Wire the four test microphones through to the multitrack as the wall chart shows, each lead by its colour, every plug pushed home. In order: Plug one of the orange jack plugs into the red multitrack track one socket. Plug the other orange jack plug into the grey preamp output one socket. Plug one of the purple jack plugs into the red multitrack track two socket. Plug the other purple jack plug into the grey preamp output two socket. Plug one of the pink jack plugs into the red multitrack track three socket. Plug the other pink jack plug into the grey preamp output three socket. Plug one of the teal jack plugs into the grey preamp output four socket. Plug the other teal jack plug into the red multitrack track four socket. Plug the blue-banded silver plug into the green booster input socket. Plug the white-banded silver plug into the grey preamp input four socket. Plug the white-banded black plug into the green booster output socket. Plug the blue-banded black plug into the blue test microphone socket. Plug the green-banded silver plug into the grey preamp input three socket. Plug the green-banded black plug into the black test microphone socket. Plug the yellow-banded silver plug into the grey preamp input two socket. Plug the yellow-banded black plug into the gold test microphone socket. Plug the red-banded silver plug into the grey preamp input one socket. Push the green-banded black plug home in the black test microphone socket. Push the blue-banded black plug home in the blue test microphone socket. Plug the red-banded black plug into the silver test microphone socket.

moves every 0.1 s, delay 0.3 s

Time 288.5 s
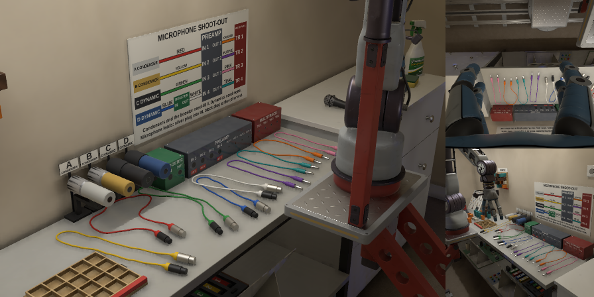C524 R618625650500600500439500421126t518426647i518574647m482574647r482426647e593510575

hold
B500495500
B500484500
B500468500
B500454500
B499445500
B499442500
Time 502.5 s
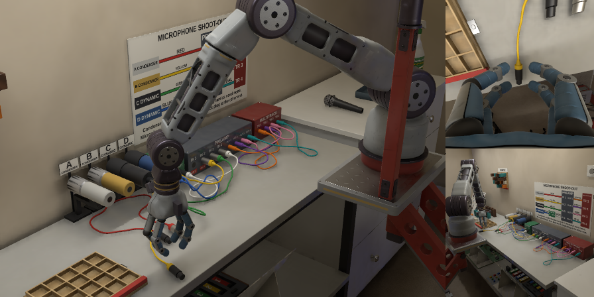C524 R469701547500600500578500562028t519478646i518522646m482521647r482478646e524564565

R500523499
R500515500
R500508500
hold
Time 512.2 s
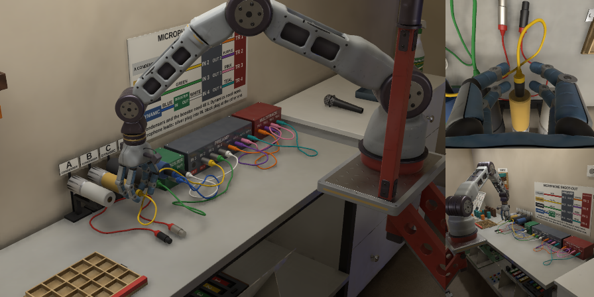C524 R444690598501600499439500421032t519476646i518524647m482524647r482476647e517568596

R503481498500502500500
R504482497500508500500
R506484498500515500500
R508492498500527499500
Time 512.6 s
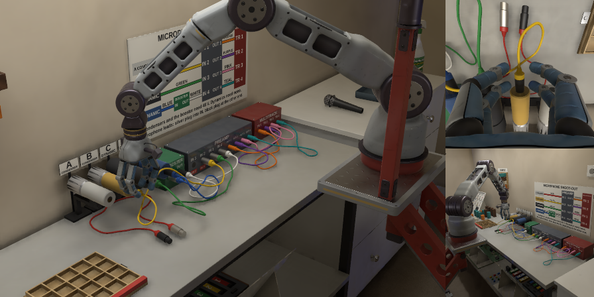C524 R445685597501600499439500421032t519476646i518524647m482524647r482476647e519565596

R509496499500540499500
R511500499500549500500
R512500499501554500500
R512500498501556500500
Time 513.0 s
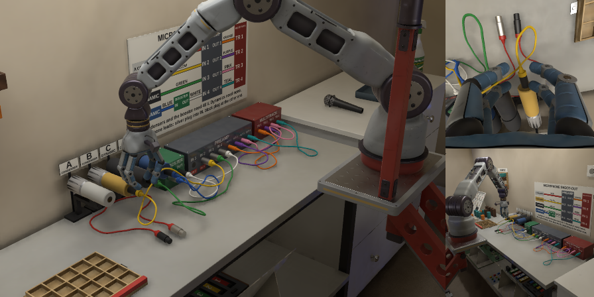C524 R448680596501600499418500443032t519476646i518524647m482524647r482476647e522560596

R512501498500556500500
R512500498500556500500
R512500499500557500500
R512500499501557500500
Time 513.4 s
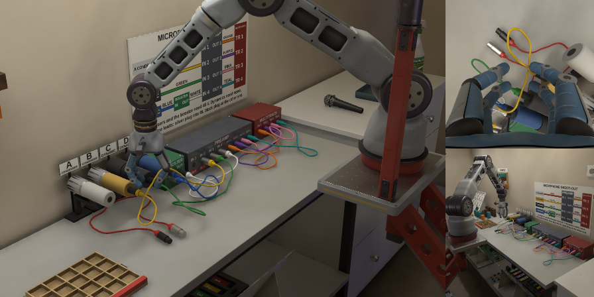C524 R453680596500600499401500516032t519476646i518524647m482524647r482476647e524557595

R513499499500556499500
R512499498500556500500
R512500498500557500500
R512501498500556499500
